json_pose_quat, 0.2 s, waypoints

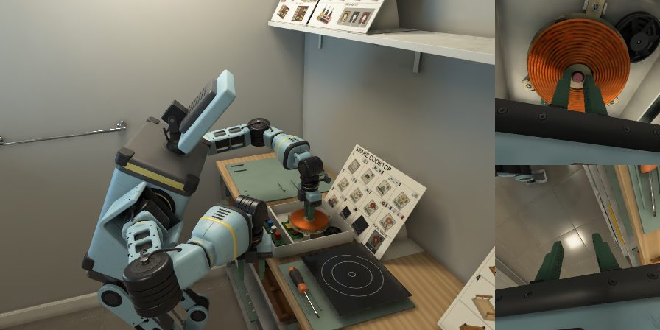R 352 -309 151, -1 1 -100, 100 5 -1, 44. L 563 122 66, 0 0 -100, 32 -95 0, 20. Base. Camera 395 -1115 855, -5 91 -42, 100 3 -4
{"right": {"position": [0.352, -0.309, 0.151], "rotation": [0.007, -0.690, -0.723, -0.002], "gripper": 0.044}, "left": {"position": [0.563, 0.122, 0.066], "rotation": [0.002, -0.987, -0.160, -0.001], "gripper": 0.020}, "base": [0.000, 0.000, 0.000]}

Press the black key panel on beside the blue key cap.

{"right": {"rotation": [0.007, -0.689, -0.725, -0.002]}, "left": {"position": [0.563, 0.128, 0.091], "rotation": [0.000, -0.987, -0.159, -0.001]}}
